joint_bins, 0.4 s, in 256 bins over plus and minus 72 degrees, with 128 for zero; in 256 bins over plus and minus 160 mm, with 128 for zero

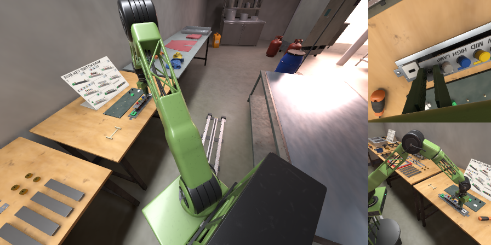R joints 16 45 92 0 43 143, 893 -233 45, 0 0 -100, -37 93 0, 15. Torso joints 556. Base. Camera -2 141 676, 50 -46 -74, -68 -74 0

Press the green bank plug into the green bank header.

128 128 128 128 128 128 55 128 128 128 128
